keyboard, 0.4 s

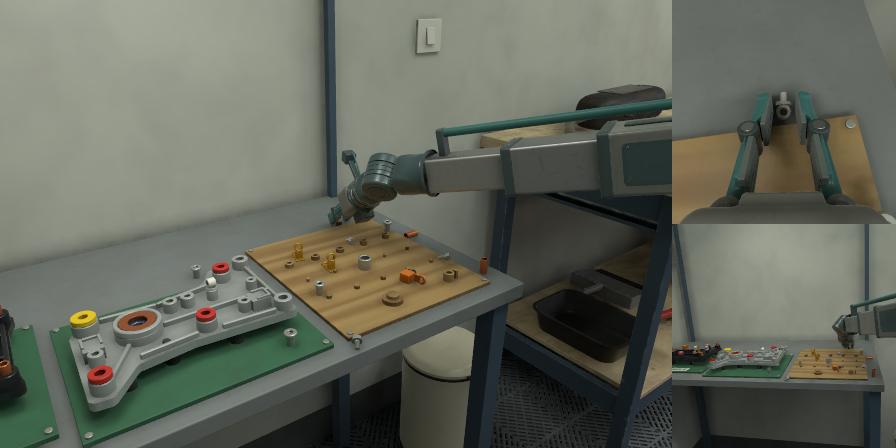R 3 446 1117, -35 62 70, 89 0 45, 22. Base. Camera 464, -1 38 92, 100 1 0

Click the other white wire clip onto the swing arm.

> f3 x22
